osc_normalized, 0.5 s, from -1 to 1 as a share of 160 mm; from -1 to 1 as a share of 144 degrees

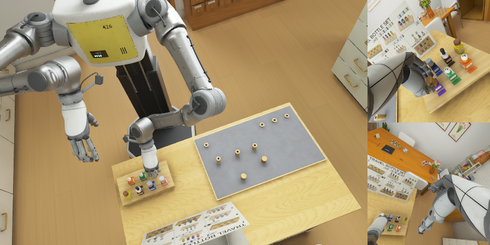R 562 10 548, 0 0 -100, 100 0 0, 104, tips 9 -10 133, 25 112 135, 7 113 135, -11 113 131. L 504 86 95, -1 -2 -100, -99 -17 1, 21, tips 15 -31 134, 26 -69 136, 7 -69 135, -11 -43 71. Base. Camera 951 365 1253, -51 -9 -86, 5 99 -13

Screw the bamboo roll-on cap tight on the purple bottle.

[0.001, -0.003, 0.000, 0.000, 0.000, 0.000, -1.00, 0.000, 0.000, 0.000, 0.000, 0.000, 0.000, 0.000, 0.000, 0.000, 0.000, 0.000, 0.000, -0.003, 0.000, -0.005, 0.001, -0.001, 0.020, 0.94, 0.001, -0.053, -0.016, -0.004, 0.030, -0.011, 0.000, 0.024, -0.009, 0.000, 0.000, -0.013, 0.000, 0.000, 0.000]
